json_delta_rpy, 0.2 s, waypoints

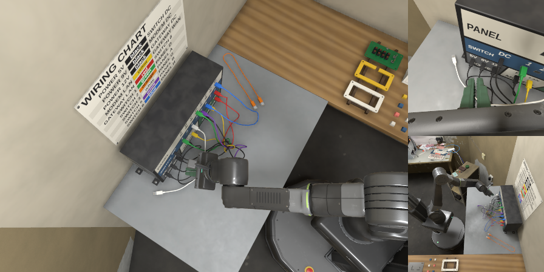R 603 356 924, 50 33 -80, 65 -75 9, 3. Base. Camera 436 434 1878, 23 -20 -95, -68 -73 -1

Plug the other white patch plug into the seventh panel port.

{"arm": {"position": {"x": 0.9, "y": 36.5, "z": -42.8}, "rotation": {"roll": 0.9, "pitch": -2.8, "yaw": 9.1}, "grip": 0.06}}
